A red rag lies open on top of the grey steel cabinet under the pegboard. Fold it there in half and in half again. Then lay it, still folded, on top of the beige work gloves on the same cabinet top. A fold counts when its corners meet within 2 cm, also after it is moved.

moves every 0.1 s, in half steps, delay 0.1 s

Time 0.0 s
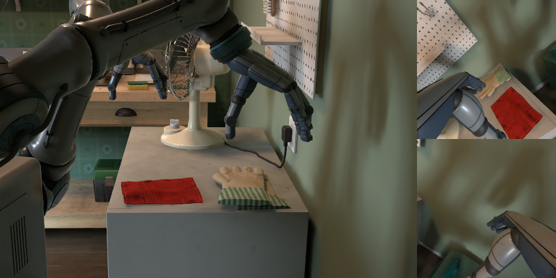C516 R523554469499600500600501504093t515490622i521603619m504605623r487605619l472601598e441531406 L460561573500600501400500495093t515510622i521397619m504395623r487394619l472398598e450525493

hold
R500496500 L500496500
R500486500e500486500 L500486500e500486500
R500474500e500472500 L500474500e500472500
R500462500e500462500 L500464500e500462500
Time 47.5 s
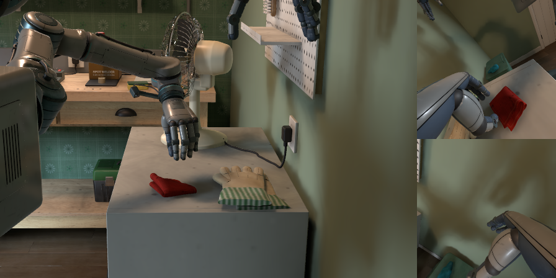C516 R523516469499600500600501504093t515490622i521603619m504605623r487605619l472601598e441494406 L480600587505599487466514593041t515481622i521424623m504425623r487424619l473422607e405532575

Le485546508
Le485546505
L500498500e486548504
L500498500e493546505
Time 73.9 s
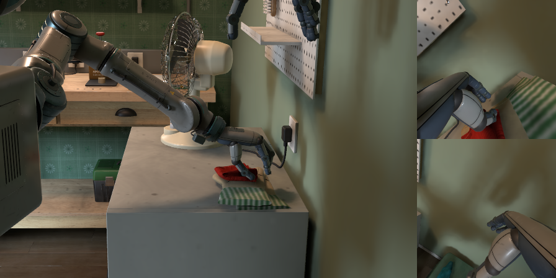C516 R523516468499600500600501504093t515490622i521603619m504605623r487605619l472601598e441493406 L531609582538593500407538499026t517471621i521430623m504431623r487430619l473429608e418530576

L502486501t495507501
L501474498e501472490
L497466497t500501500e502462486
L489462504500504497500t502497500e507446477
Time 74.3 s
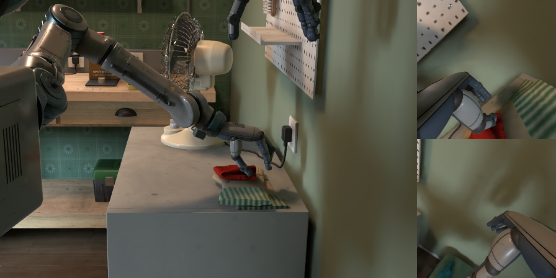C516 R523516469499600500600501504093t515490622i521603619m504605623r487605619l472601598e441493406 L531605582537593500407537499032t512478622i521430623m504431623r487430619l473429608e419524574

L481462513500508494500e511438469
L468468528499512492500
L455476543499514489500
L450488555499516486500
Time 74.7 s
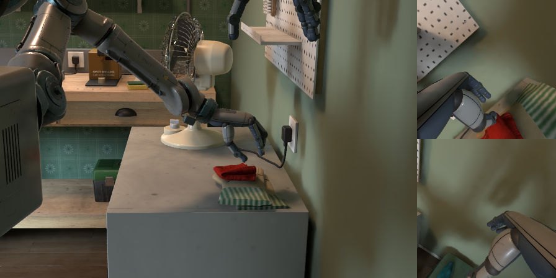C516 R523516469499600500600501504093t515490622i521603619m504605623r487605619l472601598e441493406 L524597587543590497410543507029t514475622i521430623m504431623r487430619l473429608e419513568

L451496560497516485500
L459500554496514486500
L469502542496512489500
L483502525
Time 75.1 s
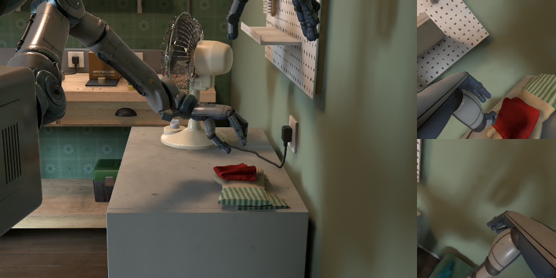C516 R523516469499600500600501504093t515490622i521603619m504605623r487605619l472601598e441493406 L515596599551585490416552515029t514474622i521430623m504431623r487430619l473429608e419516570

L495500509
hold
hold
L490508484
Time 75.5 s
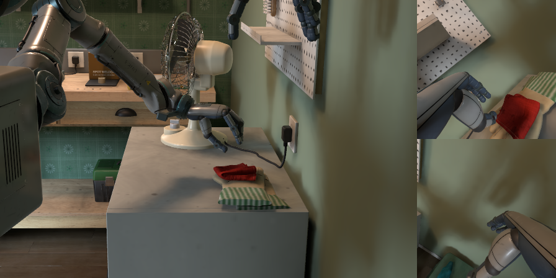C516 R523516469499600500600501504093t515490622i521603619m504605623r487605619l472601598e441493406 L515596600552585490417553516029t514474622i521430623m504431623r487430619l473429608e419516570

L479518472
L478526470
L481532473
L489536485
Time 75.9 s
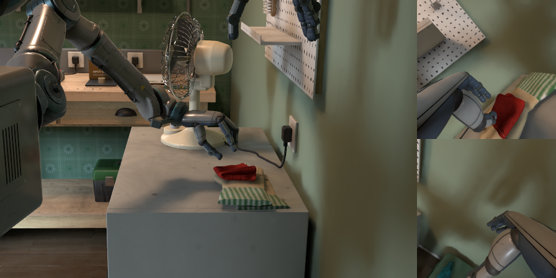C516 R523516469499600500600501504093t515490622i521603619m504605623r487605619l472601598e441493406 L510602594552585490417553516029t514474622i521430623m504431623r487430619l473429608e415517570

L497534495
L503528500
L506520500
L507514498t501500500
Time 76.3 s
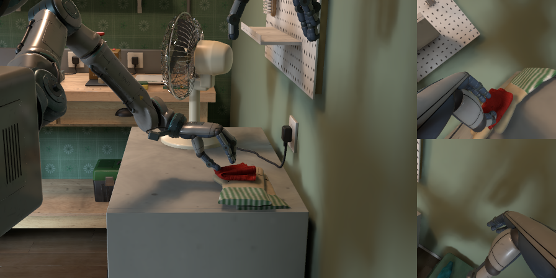C516 R523516469499600500600501504093t515490622i521603619m504605623r487605619l472601598e441493406 L510608593552585490417553516028t514473622i521430623m504431623r487430619l473429608e416520572

L508510499
L511508499
L514508499
L515506497t500503500
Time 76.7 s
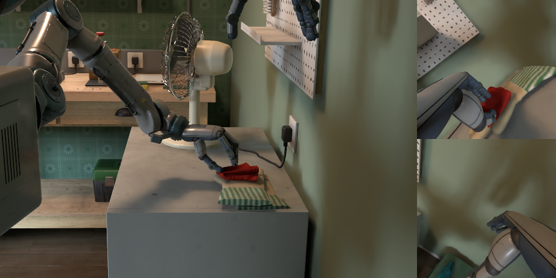C516 R523516469499600500600501504093t515490622i521603619m504605623r487605619l472601598e441493406 L512609593552585490417553516026t515471621i521430623m504431623r487430619l473429608e417522573

L514506499
Lt500505501
L506506500
Lt500505502
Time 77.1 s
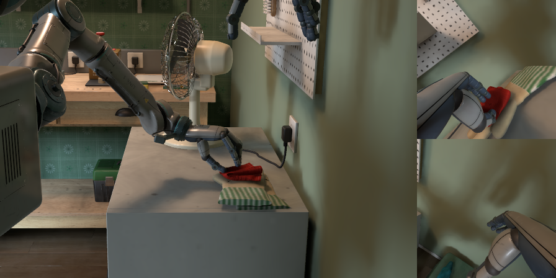C516 R523516469499600500600501504093t515490622i521603619m504605623r487605619l472601598e441493406 L514609593552585490416553516026t515472621i521430623m504431623r487430619l473429608e418522573

Lt500506502
L503504500t500510502i500496500m500496500r500496500l500496500
L503494500t500512502
L503480500
